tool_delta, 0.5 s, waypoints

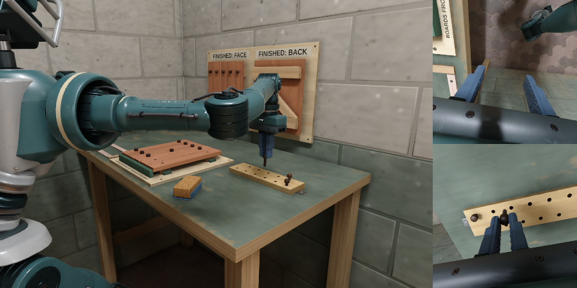R 150 255 846, 0 100 0, -65 0 76, 14. L -509 246 1009, 0 100 1, -83 0 -55, 61. Base. Camera 361, 0 26 97, 100 1 0

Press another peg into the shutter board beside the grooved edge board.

R588663495500500500486
